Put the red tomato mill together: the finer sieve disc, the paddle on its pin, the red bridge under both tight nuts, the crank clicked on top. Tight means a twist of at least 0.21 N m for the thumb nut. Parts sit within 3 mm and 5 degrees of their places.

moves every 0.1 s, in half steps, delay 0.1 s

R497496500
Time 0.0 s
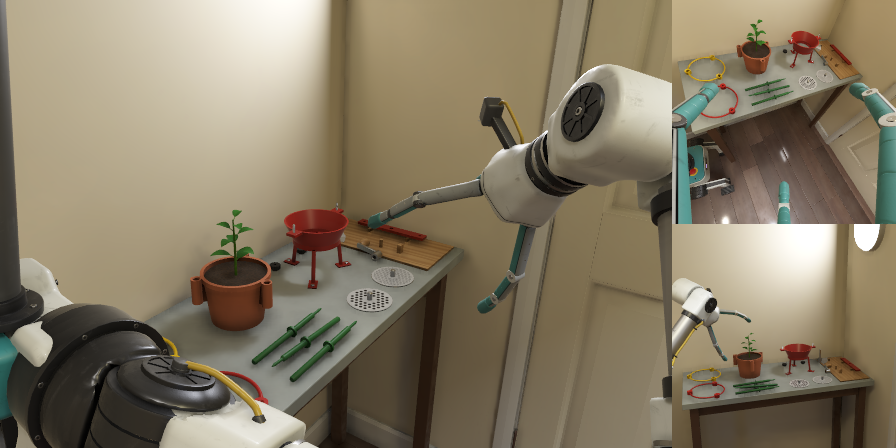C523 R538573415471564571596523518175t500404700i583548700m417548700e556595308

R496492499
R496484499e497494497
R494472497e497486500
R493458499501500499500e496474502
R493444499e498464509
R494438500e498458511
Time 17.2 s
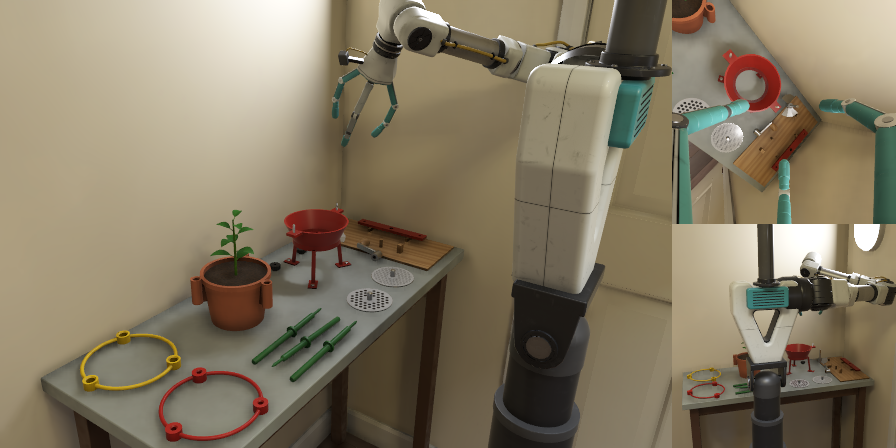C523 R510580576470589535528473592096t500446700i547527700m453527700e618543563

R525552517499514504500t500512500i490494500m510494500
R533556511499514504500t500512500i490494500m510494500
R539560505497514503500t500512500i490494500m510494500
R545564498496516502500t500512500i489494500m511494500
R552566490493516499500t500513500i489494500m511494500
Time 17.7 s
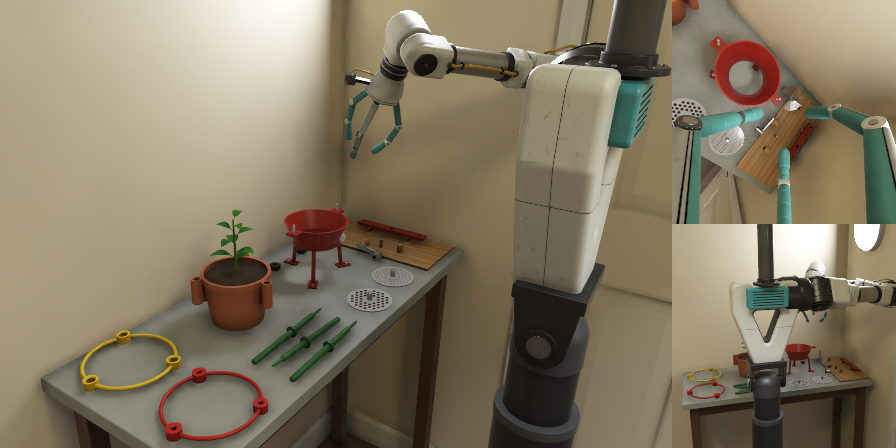C523 R516591580471588537537475589058t500465700i531518700m469518700e625544561

R556566483484518494500t500513500i489494500m511494500
R560568478477520487500t500505499i494497499m506497499
R565572470474518484500t500517495i479488493m521488493
R569578462476514484500t500502500i497498500m503498500
R575590452t500509498i490494497m510494497
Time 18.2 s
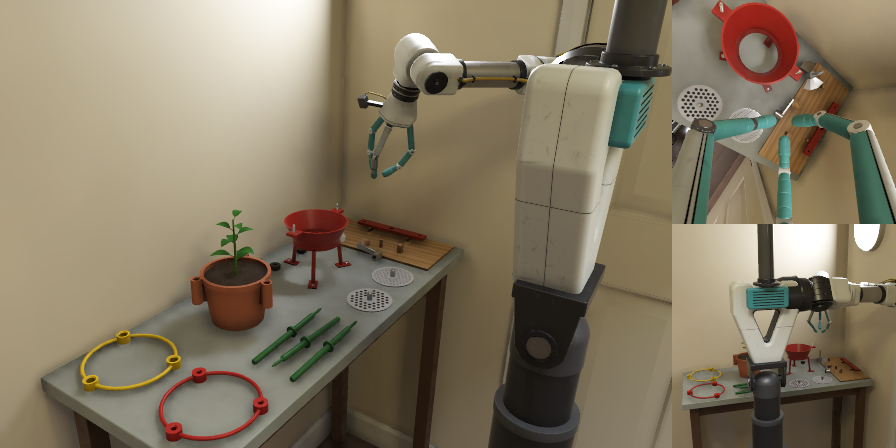C523 R527605576480594529547483587012t500487697i510506696m490506696e632543559

R577604448493504493500t500493502i508504503m492504503
R560624457
R535642473t500494502
R515656486
R504658493
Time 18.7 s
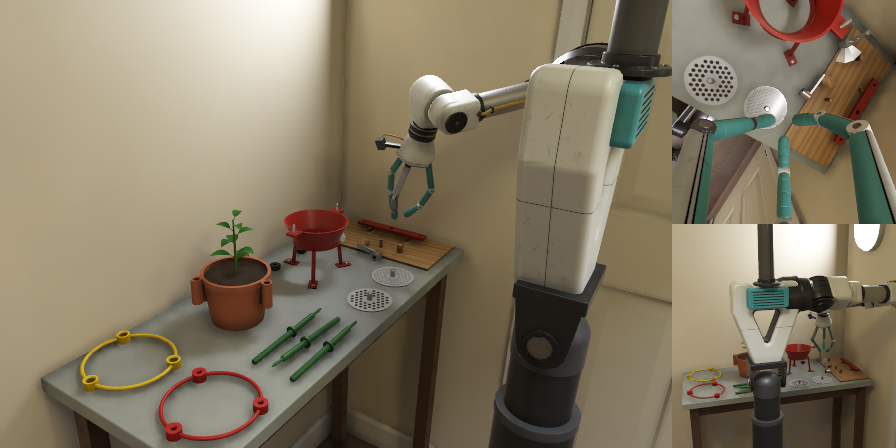C523 R539628568485596525548485586026t500481699i517509699m484509699e640542556

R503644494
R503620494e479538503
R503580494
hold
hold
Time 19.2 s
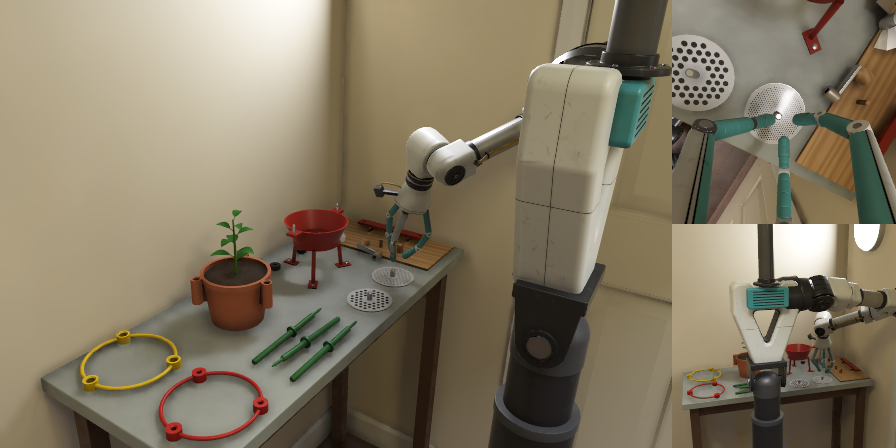C523 R540653568485596525548485586026t500481699i517510699m483510699e636551557

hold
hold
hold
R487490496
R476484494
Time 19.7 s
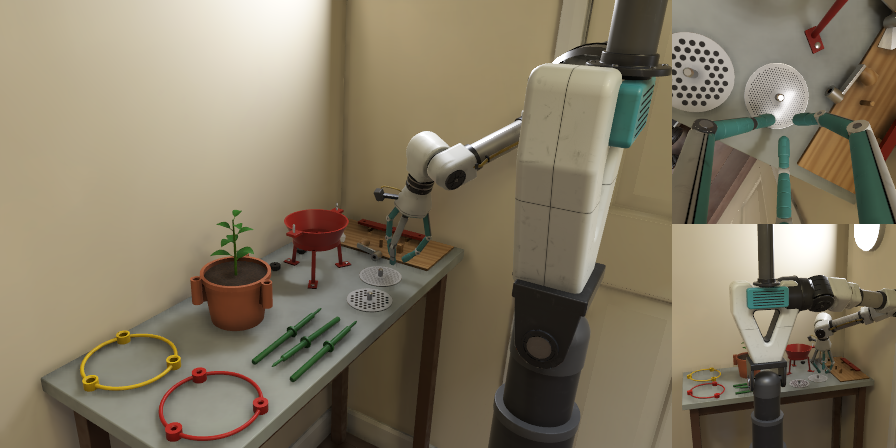C523 R540654568485596525548485586026t500481699i517510699m483510699e635551557

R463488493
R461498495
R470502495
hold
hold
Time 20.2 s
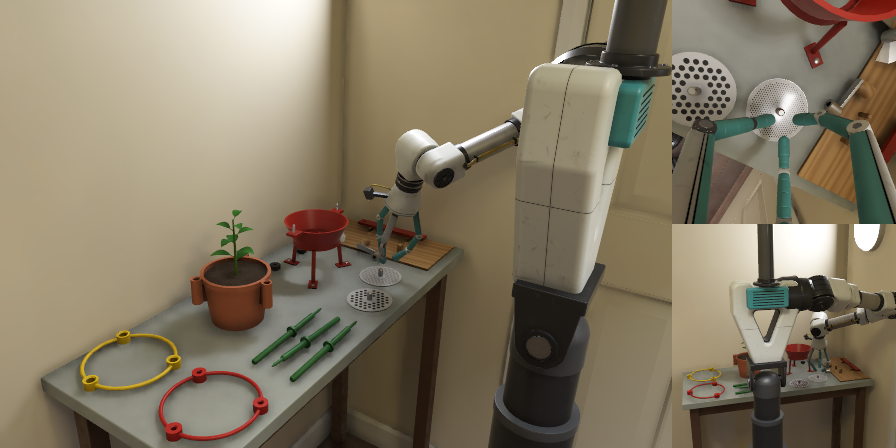C523 R533653567485596525548485586026t500481699i517510699m483510699e631555558

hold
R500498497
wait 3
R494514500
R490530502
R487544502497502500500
